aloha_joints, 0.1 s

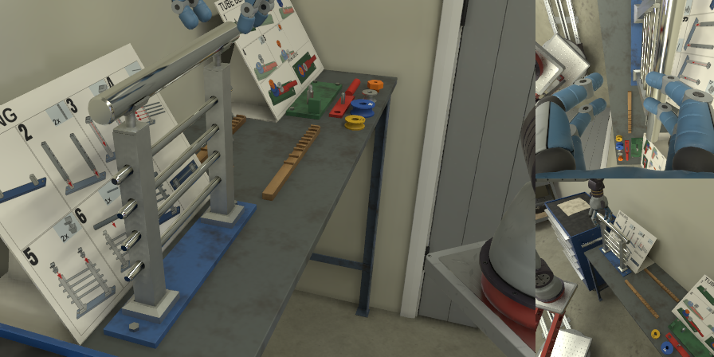R joints 35 1 101 -1 77 5, 627 -243 377, 0 -1 -100, 77 -64 0, 50, tips 19 -33 146, 18 33 146, -18 33 146, -18 -33 147. Torso joints 419. Base. Camera 819 445 539, -30 -83 -47, -94 34 0
[0.603, 0.022, 1.771, -0.009, 1.345, 0.088, 0.40, 0.019, -0.033, 0.146, 0.018, 0.033, 0.146, -0.018, 0.033, 0.146, -0.018, -0.033, 0.147, 0.419, 0.000, 0.000, 0.000]

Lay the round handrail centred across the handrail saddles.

[0.602, -0.002, 1.788, -0.008, 1.359, 0.089, 0.40, 0.019, -0.033, 0.146, 0.018, 0.033, 0.146, -0.018, 0.034, 0.146, -0.018, -0.033, 0.147, 0.419, 0.000, 0.000, 0.000]
